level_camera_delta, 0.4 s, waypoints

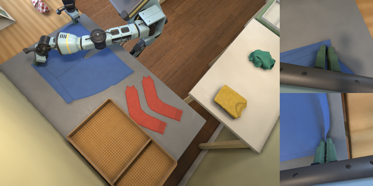R -357 1023 927, 0 100 -1, -73 1 68, 4. L -560 1021 558, -58 79 -19, -30 1 95, 7. Base. Camera 1041, 13 93 34, 99 -14 0

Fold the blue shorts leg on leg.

R506464494500500500496 L503481496499500500495 B500500500
